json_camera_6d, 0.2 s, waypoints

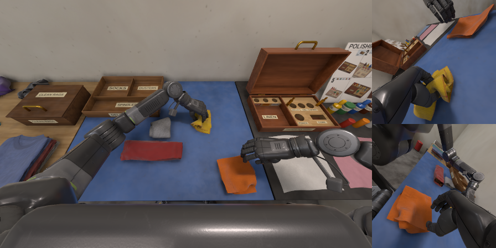R 251 139 472, -13 52 84, -98 -22 -2, 34, tips 15 22 124, 21 71 125, 4 71 125, -12 72 121, -27 73 110. L 67 -19 655, 13 54 83, -98 -6 19, 7, tips 16 -38 123, 21 -60 125, 4 -61 125, -13 -58 122, -27 -59 109. Base. Head 0 54. Camera 552, 0 -55 -84
{"right": {"position": [0.251, 0.139, 0.472], "rotation": [-0.174, 0.823, -0.540, -0.976, -0.218, -0.017], "gripper": 0.034, "thumb": [0.015, 0.022, 0.124], "index": [0.021, 0.071, 0.125], "middle": [0.004, 0.071, 0.125], "ring": [-0.012, 0.072, 0.121], "little": [-0.027, 0.073, 0.110]}, "left": {"position": [0.067, -0.019, 0.655], "rotation": [-0.154, 0.837, -0.526, -0.980, -0.061, 0.190], "gripper": 0.007, "thumb": [0.016, -0.038, 0.123], "index": [0.021, -0.060, 0.125], "middle": [0.004, -0.061, 0.125], "ring": [-0.013, -0.058, 0.122], "little": [-0.027, -0.059, 0.109]}, "base": [0.000, 0.000, 0.000], "head": [0.000, 0.951]}

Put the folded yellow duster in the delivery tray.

{"right": {"position": [0.251, 0.139, 0.472], "rotation": [-0.174, 0.824, -0.540, -0.976, -0.217, -0.016], "gripper": 0.034, "thumb": [0.015, 0.022, 0.124], "index": [0.021, 0.071, 0.125], "middle": [0.004, 0.071, 0.125], "ring": [-0.012, 0.072, 0.121], "little": [-0.027, 0.074, 0.110]}, "left": {"position": [0.067, -0.019, 0.655], "rotation": [-0.154, 0.836, -0.527, -0.980, -0.062, 0.189], "gripper": 0.000, "thumb": [0.016, -0.044, 0.122], "index": [0.021, -0.055, 0.124], "middle": [0.004, -0.059, 0.124], "ring": [-0.013, -0.056, 0.122], "little": [-0.028, -0.058, 0.109]}, "base": [0.000, 0.000, 0.000], "head": [0.000, 0.950]}
